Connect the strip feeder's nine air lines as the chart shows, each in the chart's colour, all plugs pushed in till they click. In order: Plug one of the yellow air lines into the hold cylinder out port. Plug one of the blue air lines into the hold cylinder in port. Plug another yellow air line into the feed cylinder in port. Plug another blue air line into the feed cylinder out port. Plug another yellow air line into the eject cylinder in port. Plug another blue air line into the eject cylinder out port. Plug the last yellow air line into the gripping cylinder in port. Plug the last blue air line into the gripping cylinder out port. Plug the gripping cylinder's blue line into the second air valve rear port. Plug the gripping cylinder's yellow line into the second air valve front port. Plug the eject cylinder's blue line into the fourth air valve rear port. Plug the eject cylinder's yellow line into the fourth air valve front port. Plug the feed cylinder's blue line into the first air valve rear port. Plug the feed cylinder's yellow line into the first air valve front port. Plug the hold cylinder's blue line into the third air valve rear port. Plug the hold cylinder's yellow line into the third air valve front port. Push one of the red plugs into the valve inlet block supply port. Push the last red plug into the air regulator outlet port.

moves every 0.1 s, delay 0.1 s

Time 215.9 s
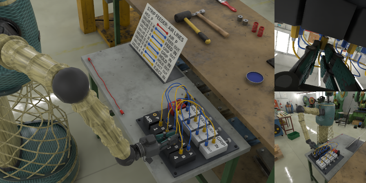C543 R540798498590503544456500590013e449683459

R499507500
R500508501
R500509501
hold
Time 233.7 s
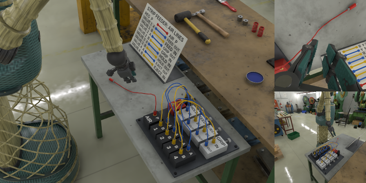C543 R494781582524588540496459591023e447614556

R484510529494514510500
R483511529494514511500
R484511528494514510500e520515462
R484510527494514510500e521519470
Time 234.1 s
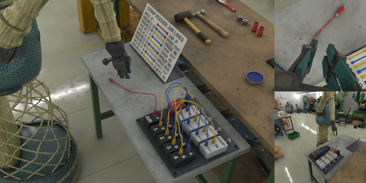C543 R486786595516595527522470593023e449616559

R482510529494514511500e521521483
R482511529494514511500e520521498
R484514526494514509500e518520512
R487521520494514507500
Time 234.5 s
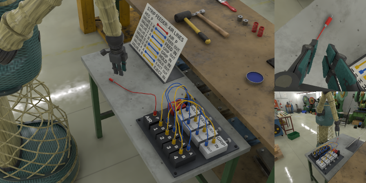C543 R479791607505599515545484588023e457624553

R490526514494513506500
R493528508494511504500
R497527503495509501500
R498521500497507500500
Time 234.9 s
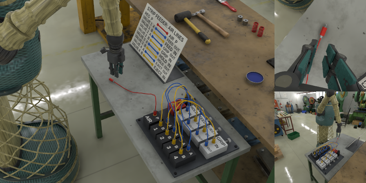C543 R475801614498600505562497578023e462632567

R499513500498504500500
hold
R500502499
hold
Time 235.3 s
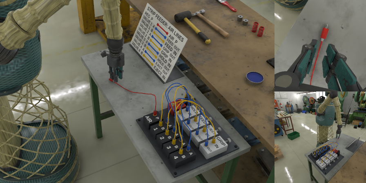C543 R474808614498600502568500574023e463636577

hold
R498503502
R496508504
R494513506e499508520
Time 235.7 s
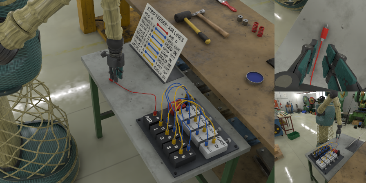C543 R474808614498600502567500574023e463636578

R493516507e499511525
R495516504e500511522
R498514502e501510517
R500509501e501507510
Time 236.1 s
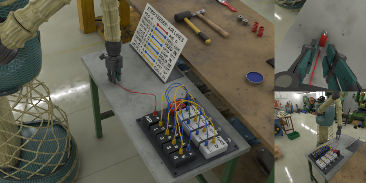C543 R472815616498600502567500574023e463640587

R500505501e501504506
Re500502503
hold
hold
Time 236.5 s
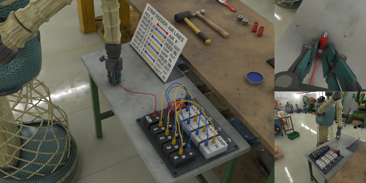C543 R472817616498600502567500574023e463642590

R500500500500500500477
hold
hold
hold
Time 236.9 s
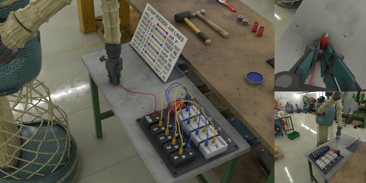C543 R472817616498600502567500574014e463642590

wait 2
R500497499
R502492498e501495490
R506486496499500500500e505492473
R512480492498501502500e508492457
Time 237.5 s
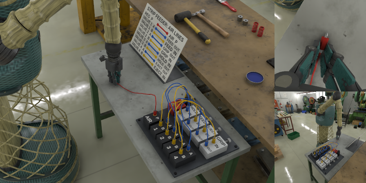C543 R472816616498600502567500574013e463641588

R521477487497502504500e510494447
R528475483496503506500e512499439
R535476479494504508500
R540477476493505509500
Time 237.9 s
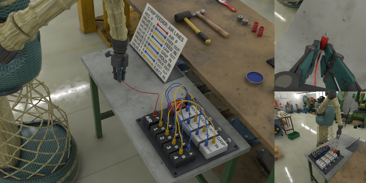C543 R480807611493600498569506572013e467639567

R541478475493505510500
R541478476493504509500e509514467
R540481476491503507500e506510483
R539483477489503504500e504506499
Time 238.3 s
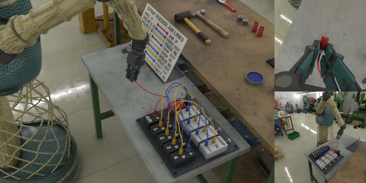C543 R498797600479597489572523566013e471643546

R536486480487502500500
R533489482486500496500
R530492484484498492500
R529494485483497490500
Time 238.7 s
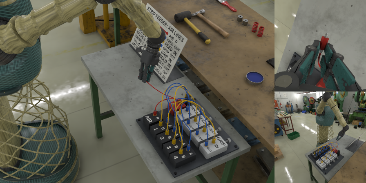C543 R513791590477594474573535559013e472645550

R528494486483496489500e494497547
R529494486483496489500e494501546
R528495486482496489500e494505547
R528495486482497489500
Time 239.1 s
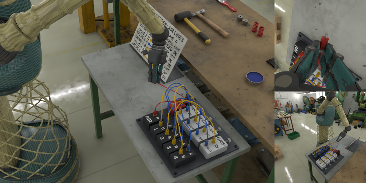C543 R526788583491587451575538553013e470643568

R527496487483497489500e497512540
R527497486483496489500e499515534
R524499486484496488500e498516536
R519500489486497486500e495515539
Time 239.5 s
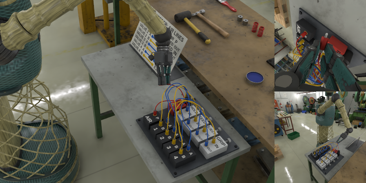C543 R537786576505572431579540547013e470649583

R513503492488496484500e494514534
R508505492490496483500e498512520
R504508492492496482500e503512508
R502510492493497482500e506514502
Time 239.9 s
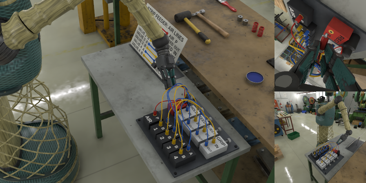C543 R544787572521556420585530543013e469654595

R501510493493497482500e508517499
R501510494494496482500e507518504
R501509494494496483500e506518506
R500508494495497486500e507517501
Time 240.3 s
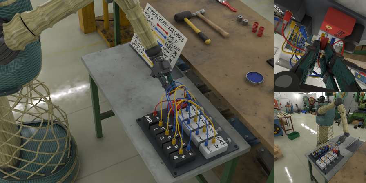C543 R544792568538540416589511545013e472661596

R500506496496499490500e507514496
R501503497498499494500e506510495
R500501499
hold
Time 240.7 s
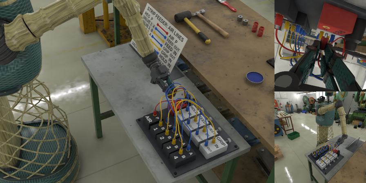C543 R545794566545528415588500547013e474667595

hold
hold
R502503495493501496500e505517503
R504506490486501492500e511533501
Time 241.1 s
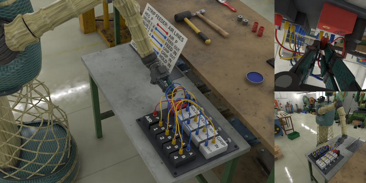C543 R544794566546528416588500547013e474667595

R503509493485500492500e510537504
R501508499488499494500e508531503
R498506502493499496500e507521497
R499505500e506511491
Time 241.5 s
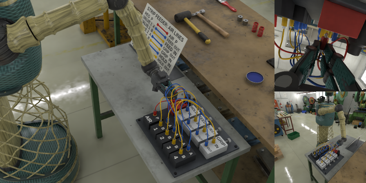C543 R546797563547507412588500547013e478681596

R500506500e504508494
R499506501
R499507501500500500500
R499508501
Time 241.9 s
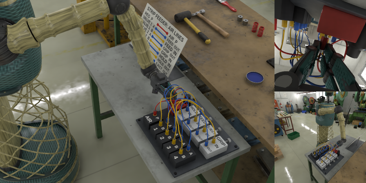C543 R545799563547504412588500547013e480684594

R500508501
R500509501
hold
hold
